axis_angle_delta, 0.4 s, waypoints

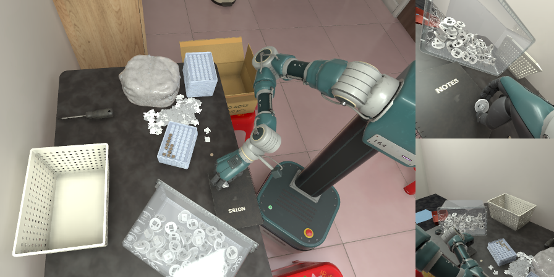R 362 -335 33, 9 -5 -99, 89 -44 10, 30, tips 15 24 124, 24 69 125, 6 69 125, -10 40 66, -22 39 59. Camera 731 -259 949, -45 -21 -87, -56 82 10

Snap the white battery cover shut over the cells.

position: 0.2 -0.1 0.2; rotation: 0.43 0.90 0.06 14.7; gripper: 3.1; thumb: 0.0 0.0 0.0; index: 0.0 0.0 0.0; middle: 0.0 0.0 0.0; ring: 0.0 0.0 0.0; little: 0.0 0.0 0.0
